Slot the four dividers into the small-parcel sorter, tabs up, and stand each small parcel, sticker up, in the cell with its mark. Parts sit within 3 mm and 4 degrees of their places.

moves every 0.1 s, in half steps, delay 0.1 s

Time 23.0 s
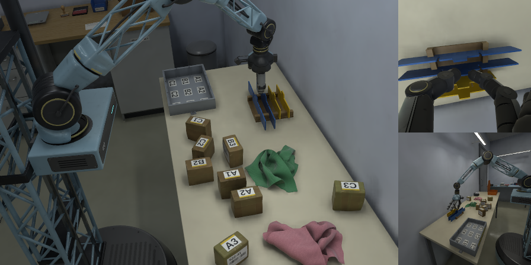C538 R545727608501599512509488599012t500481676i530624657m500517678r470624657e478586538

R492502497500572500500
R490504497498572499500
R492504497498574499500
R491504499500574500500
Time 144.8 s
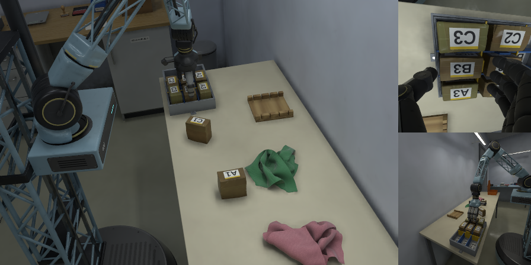C538 R470726626497598519484481597102t500436676i530560678m500560678r470560678e463570539

hold
Rt500501500
hold
R502490494t500506500i500497500m500497500r500497500
R505476486t500509500i500493500m500493500r500494500
R510462465t500512500i500490500m500490500r500490500
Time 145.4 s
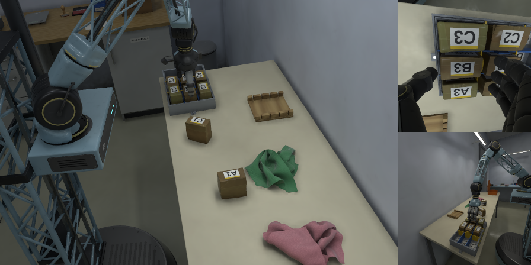C538 R471724625496598519484481597095t500440676i530559678m500559678r470559678e463569537

R517458439498500499500i500489500m500489500r500489500
R526460410496500499500t500506500i500489500m500489500r500488500
R531466389t500504500i500495500m500495500r500495500
R534474379494500501500t500504500i500495500m500495500r500495500e492470403
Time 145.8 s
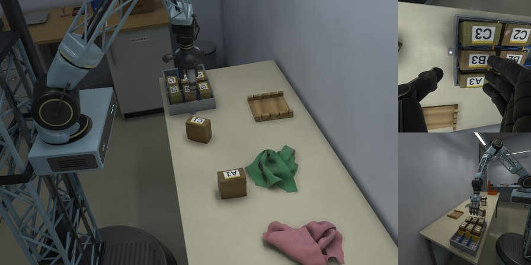C538 R475717609497598517484482597075t500448676i530547678m500547678r470547678e460562522

R536482373t500504500i500496500m500496500r500496500e489474403
R536486373496502499500t500505500e485476408
R535490370496502499500t500503500i500499500m500499500r500498500
R535492370493500500500t500510499i500495499m500495499r500495499
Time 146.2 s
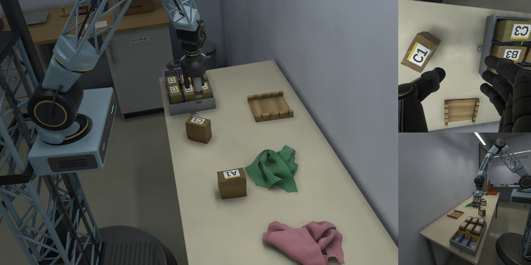C538 R482713584498599515484485598067t500453676i530544678m500544678r470544678e456556503

R537496371t500502500i500499500m500499500r500499500
R536498373493500500500
R537500371
R534502371493500500500i500501500m500501500r500501500
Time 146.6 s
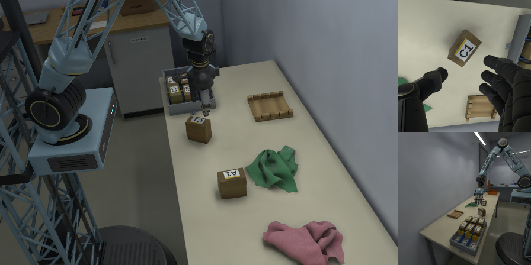C538 R488713561498599512484488598063t500456676i530542678m500542678r470542678e453554491

R537504371
R537504371494500498500
R536506373494500498500
R536508373493500500500e484506437
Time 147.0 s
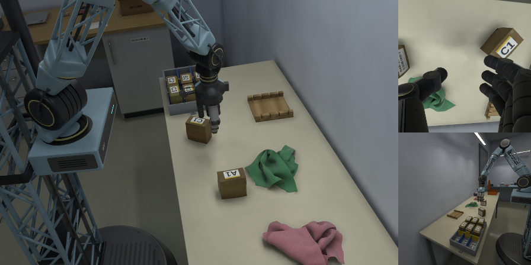C538 R496714531499600509484491598064t500455676i530543678m500543678r470543678e448553474

R536512373e488512435
R537516371494500498500e490514439
R536518373494500498500
R533522383494502498500
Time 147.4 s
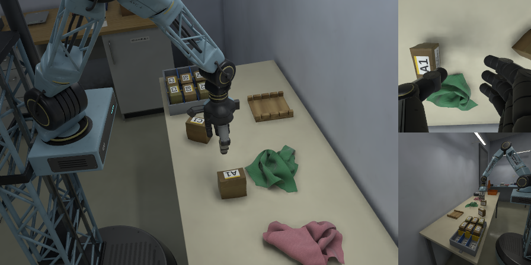C538 R502716509499600506484494598064t500455676i530543678m500543678r470543678e446556463

R528526397496502499500
R521528424496500499500
R514526451
R508520476
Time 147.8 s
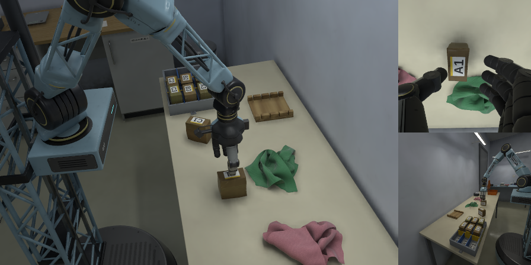C538 R507722489499600504484496599064t500455676i530543678m500543678r470543678e447561452

R504510491
hold
hold
hold
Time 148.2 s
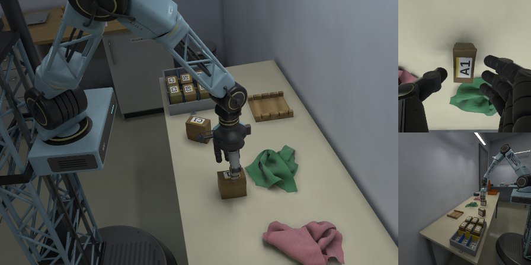C538 R507723488499600503484496599064t500455676i530543678m500543678r470543678e448561452

R500512500498500499500
R502526501
R502538501
R502540501
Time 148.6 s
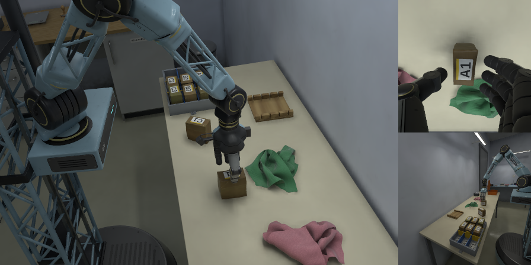C538 R508728488499600503484497599064t500455676i530543678m500543678r470543678e451563453

R498536499
R499526502
R500514500
R500504500
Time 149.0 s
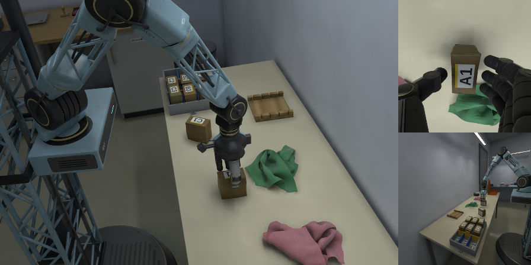C538 R508733488499600503484497599064t500455676i530543678m500543678r470543678e455566453

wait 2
Rt500504500i500496500m500496500r500496500
Rt500505500i500495500m500495500r500495500
Rt500505500i500495500m500495500r500495500
Rt500505500i500495500m500495500r500495500
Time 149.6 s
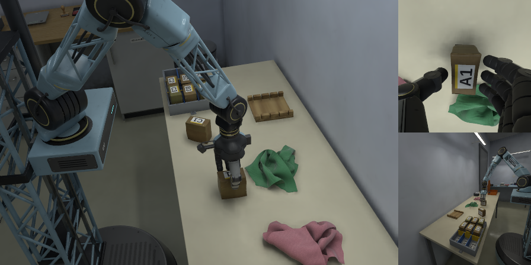C538 R508733488499600503484497599058t500458676i530540678m500540678r470540678e456566454

Rt500505500i500495500m500495500r500495500
Rt500505500i500495500m500495500r500495500
Rt500505500i500495500m500495500r500495500
Rt500501500i500499500m500499500r500499500
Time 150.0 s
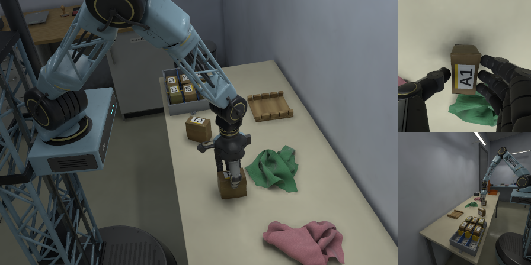C538 R508733488499600503484497599049t500462676i530535678m500535678r470534678e456566454

Rt500505499i500498499m500498499r500498499
Rt500509498i500497499m500497499r500496499
Rt500511497i500495499m500495499r500495499
Rr500495499
R500488500i500494499m500494499r500494499
R500470500
R497450515500498500500
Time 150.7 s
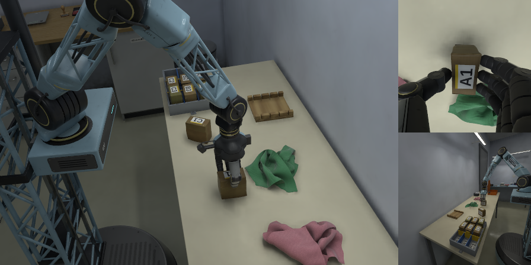C538 R508732488499600503484497599047t500464676i530534678m500534678r470534678e454565454

R492436539500492500500
R489434573500484500500
R484442604500476500500e485472538
R480454624499470502500e499482546
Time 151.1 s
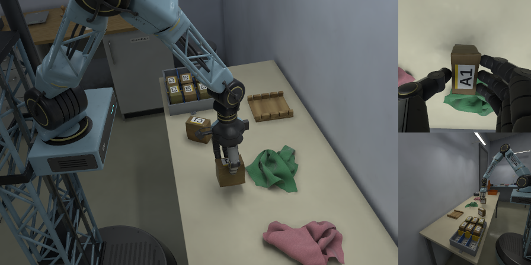C538 R506720498500600502477498597047t500464676i530534678m500534678r470534678e448558459

R481460629499468502500e506488549
R478466632502468501500e512492551
R478470632502470501500e520496551
R478474632502470501500e524502552
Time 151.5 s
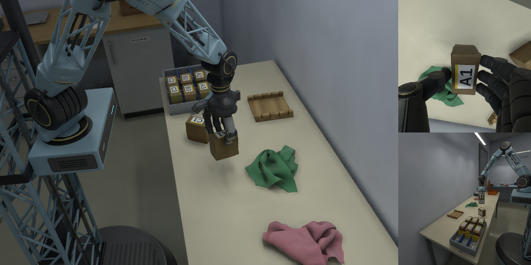C538 R503713520499600501459498591047t500464676i530534678m500534678r470534678e449556467

R480476634502470501500e528508553
R479476635502468501500e531512552
R477478634500468500500e536514556
R477480634501468498500
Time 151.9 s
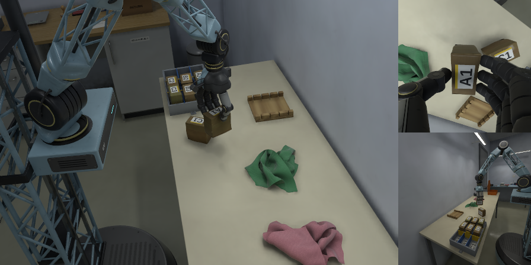C538 R498707550498600501438498578047t500464676i530534678m500534678r470534678e456558482

R479482635503470500500
R479484635502470501500
R479486635502468501500
R479486635502468501500
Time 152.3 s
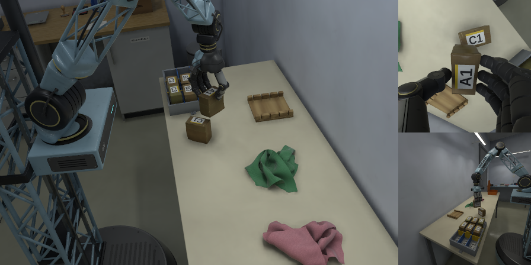C538 R494704577498600501423498563047t500464676i530534678m500534678r470534678e464563496

R477486634501468498500
R477488634501470498500e537542581
R476490636500470500500
R480492634502468501500
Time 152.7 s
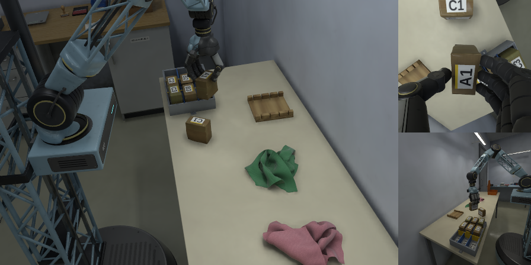C538 R490702605498600500411498545047t500464676i530534678m500534678r470534678e472571512

R479492635503468500500
R476494636503468500500
R476496636501468498500
R479500635501468498500e512564603
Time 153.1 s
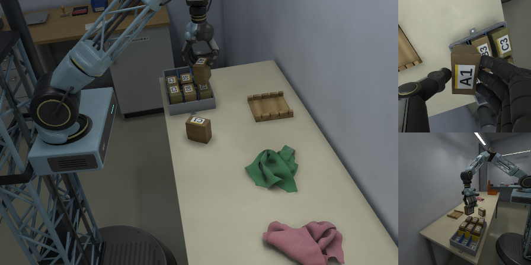C538 R486700629497600500404497526047t500464676i530534678m500534678r470534678e476579527

R479502635501470498500
R477508634503470500500
R479512635503468500500
R480518624501470498500
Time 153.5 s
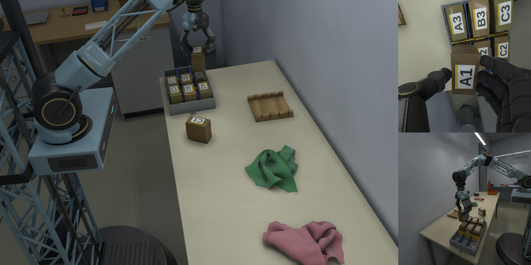C538 R482701656497600499400497505047t500464676i530534678m500534678r470534678e477592549

R483524606501476498500
R488530578501482498500e485560568
R493532547503488500500
R499526522
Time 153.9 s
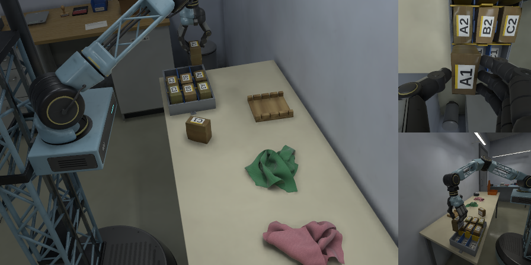C538 R478707679497600498401496486047t500464676i530534678m500534678r470534678e473609570

hold
R500500500
R501498498501500498500
hold
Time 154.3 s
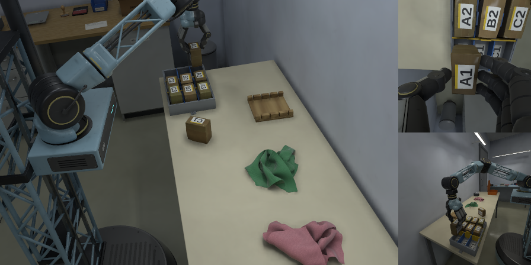C538 R478710681497600499401497485047t500464676i530534678m500534678r470534678e473610571

R500500497
R500508497t500508499i500496499m500496499r500495499
R502518497t500507499r500496499
R501536498t500506499
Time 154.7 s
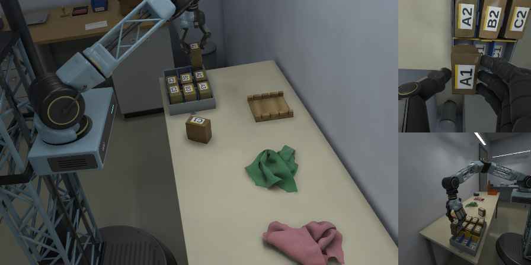C538 R478711681497600499401497484047t500463676i530534678m500534678r470534678e473610571

R501550498i500497499m500497499r500497499
R501566498t500506499
R500570500
R500564500t500505499i500497500
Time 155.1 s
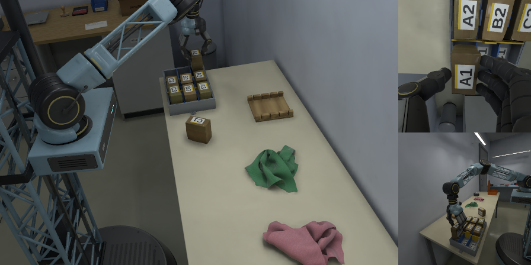C538 R479722680497600499401497484048t500463676i530534678m500534678r470534678e474616573

R498550499m500497500e508530506
R500530500
R500518497
R500506500
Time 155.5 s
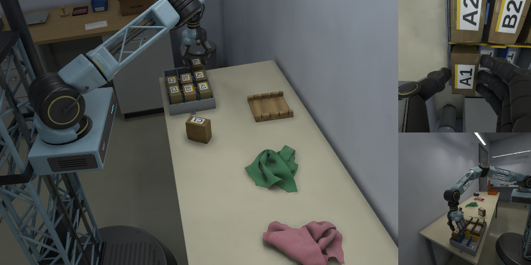C538 R479731681497600499401497485048t500463676i530534678m500534678r470534678e475621574

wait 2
Rr500497500
hold
Rt500503500i500499500m500499500r500499500
Rt500501500i500500501m500499500r500500499
R500498500t500499500i500501500m500501500r500501500
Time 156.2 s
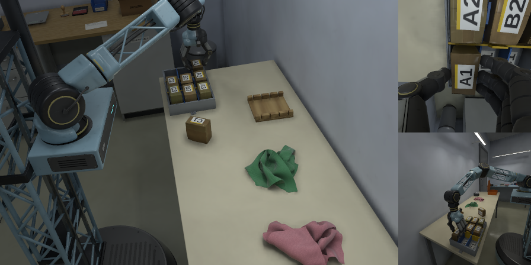C538 R478732681497600499401497484049t500462676i530535679m500535678r470535678e475621574

R501496498
R501486498t500499500i500501500m500501500r500501500
R501468498t500498500i500502500m500502500r500501500
R499448487500506500500t500495500i500505500m500505500r500505500
R500434463500520500500t500493500i500507500m500507500r500507500
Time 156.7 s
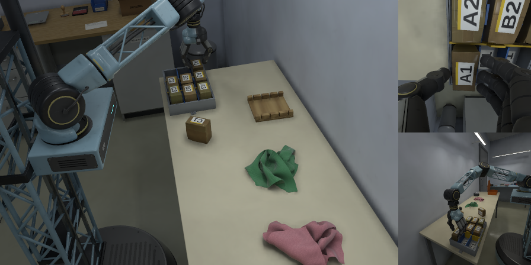C538 R479726680497600499401497486054t500460676i530537679m500537678r470537678e475617572

R501436427500538500500
R504446392500556500500e514406409
R503464369499568502500
R504476362499574502500
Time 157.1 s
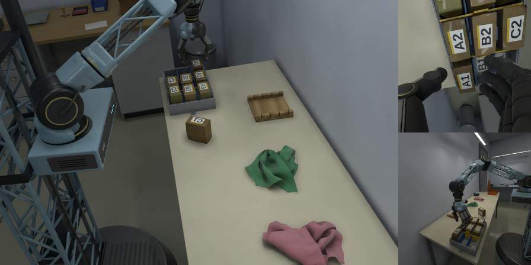C538 R479716661498600501402498520064t500455676i530543679m500543678r470543678e476598556

R503484359499576502500
R503490359499576502500e480410404
R503494359500574503500
R504498358499574502500
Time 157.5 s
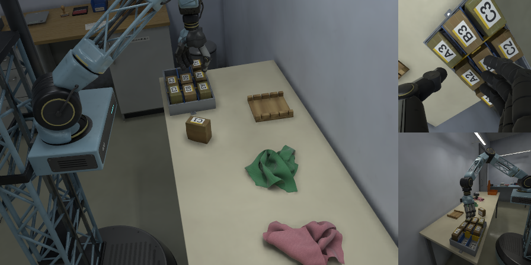C538 R479713637499600502421498562065t500455676i530543679m500543678r470543678e473583541

R503502359499574502500
R502504361499576502500
R505508360499576502500
R505510360499574502500
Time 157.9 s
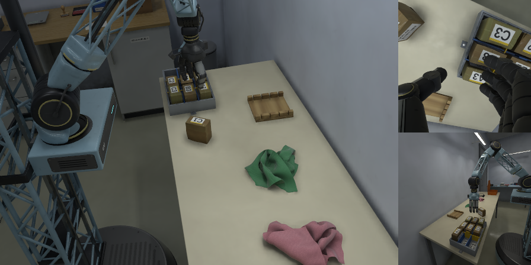C538 R480714605500600503469497595065t500455676i530543679m500543678r470543678e461564523

R502514361499572502500e456452448
R504518362499572502500
R504522372499568502500
R502526388499560502500
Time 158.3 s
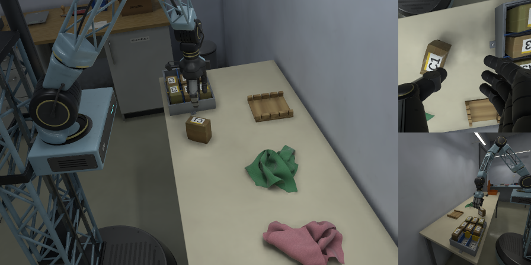C538 R480717581501600504513496599065t500455676i530543679m500543678r470543678e454556515

R501528417497546500500
R503528445497530500500
R502522474497514500500
R500512490
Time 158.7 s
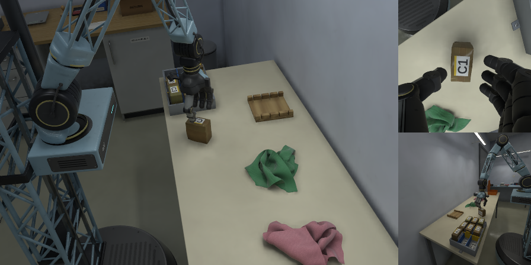C538 R480723565501600503542497591065t500455676i530543679m500543678r470543678e451554513

hold
hold
hold
R500500500
hold
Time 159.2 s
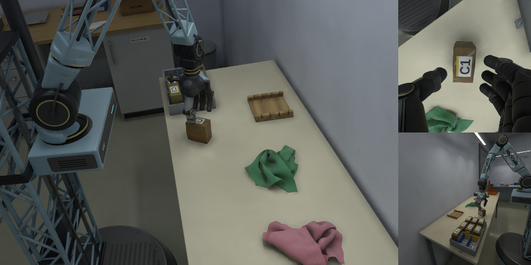C538 R480723565501600502542498591065t500455676i530543679m500543678r470543678e451554514

R498506499
R497518500503500500500
R496530502
R497538500
R500538500
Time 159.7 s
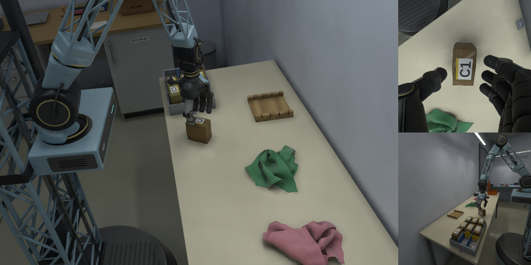C538 R480728565501600503542497591065t500455676i530543679m500543678r470543678e454556517

R500532500
R500518500
hold
R500500500
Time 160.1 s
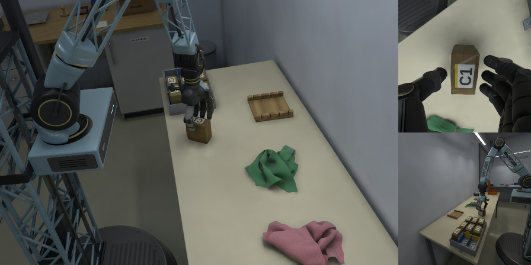C538 R480733565501600503542497591065t500455676i530543679m500543678r470543678e457559520

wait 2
R500500500t500504500i500496500m500496500r500496500
Rt500505500i500494500m500495500r500495500
Rt500506500m500495500r500495500
Rt500506500i500494500m500494500r500495500
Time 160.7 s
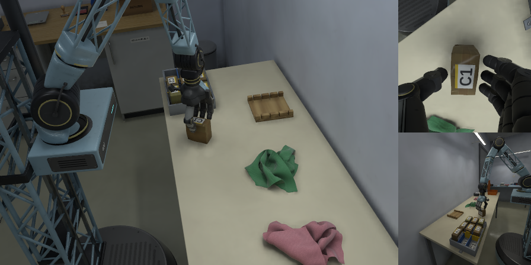C538 R480733565501600503542497591058t500458676i530539679m500539678r470539678e457559520

Rt500506500i500494500m500494500r500495500
Rt500506500i500494500m500494500r500495500
Rt500502500i500498500m500494500r500495500
Rt500502499i500498499m500498499r500499500
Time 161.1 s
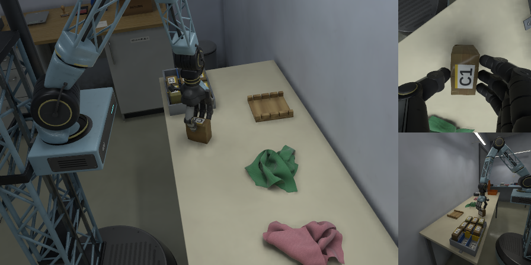C538 R480733565501600503542497591049t500462677i530534679m500534679r470534678e457559520

Rt500506498i500496499m500497499r500498499
Rt500511497i500494498m500496498r500497499
Rt500512497m500495499r500496499
hold
R500490500i500494499r500495499
R499472502m500494499
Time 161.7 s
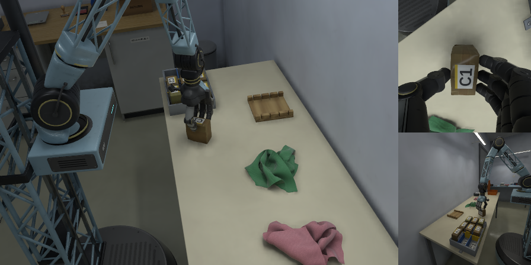C538 R480733565501600503542497591047t500463676i530533678m500534678r470534678e456559520

R496450512500494500500
R490432530500484500500
R483424557500468500500
R475428583500454500500
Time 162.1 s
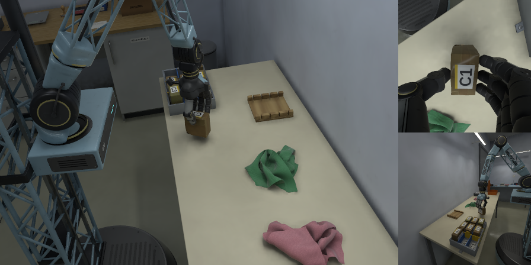C538 R479723569501600503535496594047t500463676i530533678m500534678r470534678e450553514

R468436603499442502500e498500499
R465446613499436502500e515512511
R465454616499436502500
R464462617502434501500
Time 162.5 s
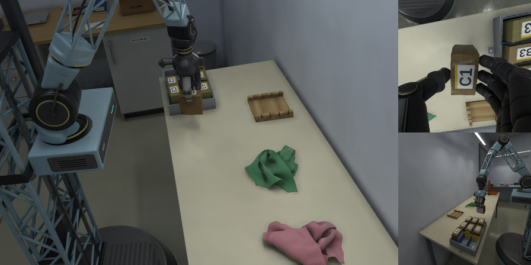C538 R472710590500600502495498600047t500463676i530533678m500534678r470534678e451554517

R463468619502434501500
R462472621502432501500
R464476622502432501500
R462480623502432501500
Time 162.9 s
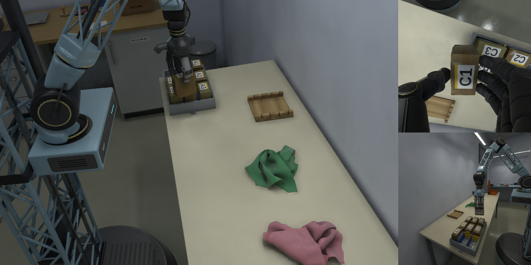C538 R465704614498600502450497587047t500463676i530533678m500534678r470534678e458562526

R464484622502432501500e542560568
R461488622500432500500e538566574
R462492623501432498500e532570582
R461496625503432500500
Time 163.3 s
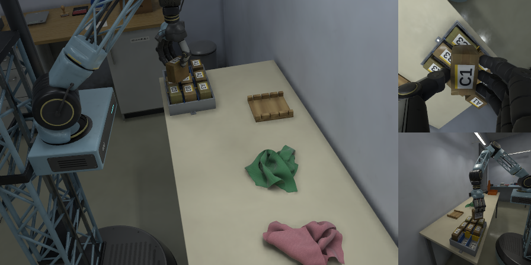C538 R458701639497600500416497554047t500463676i530533678m500534678r470534678e466575541

R461502622503432500500
R462510621502432501500
R465520613500436500500
R471532595503446500500
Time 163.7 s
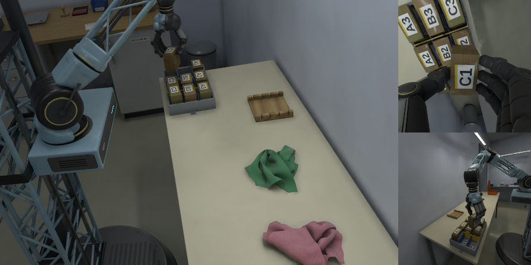C538 R451702663496600499401496509047t500463676i530533678m500534678r470534678e468591561

R478536568503462500500
R489536536503478500500
R495526516
R499514504501498498500
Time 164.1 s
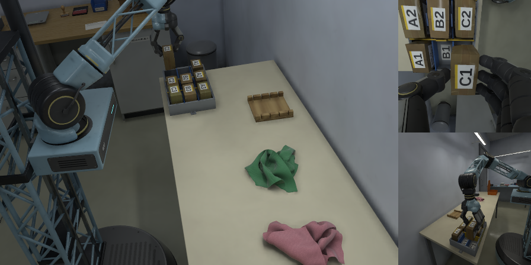C538 R447709676496600498401496485047t500463676i530533678m500534678r470534678e467600571

hold
R500498497
R500498497503500500500
Re506502495
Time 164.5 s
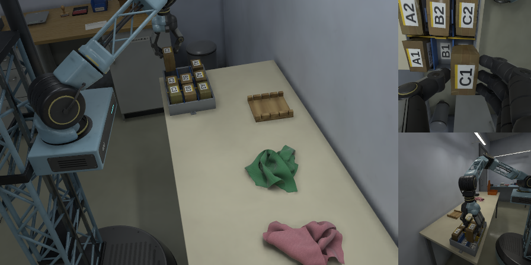C538 R447710676497600498401496485047t500463676i530533678m500534678r470534678e467600571

hold
hold
hold
hold
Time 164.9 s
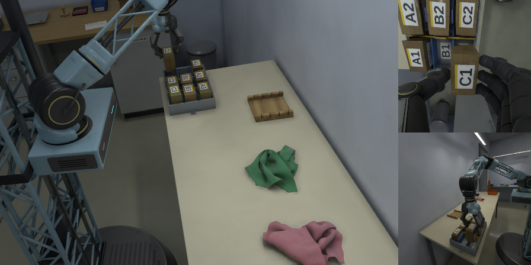C538 R447710676497600499401497485047t500463676i530533678m500534678r470534678e467600570

R501506498499500502500t500509498i500495499m500495499r500496499
R501518496t500507499m500496499
R501536496i500496499r500497499
R500548497t500506499m500497499
